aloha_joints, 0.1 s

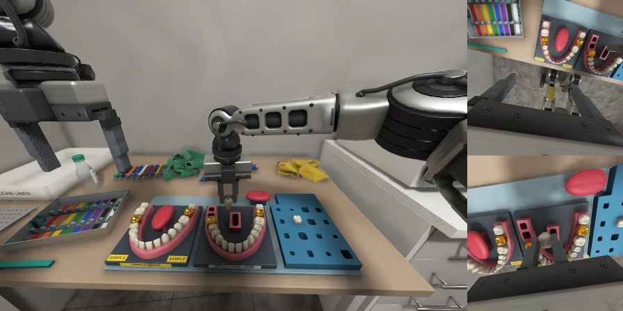R joints 113 5 -109 76 -63 81 59, 463 20 108, 0 0 -100, 9 -100 0, 24. L joints 139 54 -103 106 -55 108 -126, 352 244 273, 0 0 -100, 0 -100 0, 110. Torso joints 228. Base. Camera 132 1 395, 90 1 -43, 1 -100 0
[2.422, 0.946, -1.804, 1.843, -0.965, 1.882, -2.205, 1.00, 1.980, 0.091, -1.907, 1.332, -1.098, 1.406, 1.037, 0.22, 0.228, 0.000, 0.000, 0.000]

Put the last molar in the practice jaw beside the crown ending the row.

[2.422, 0.947, -1.804, 1.845, -0.965, 1.881, -2.204, 1.00, 1.947, -0.022, -1.899, 1.245, -1.096, 1.396, 1.044, 0.00, 0.228, 0.000, 0.000, 0.000]
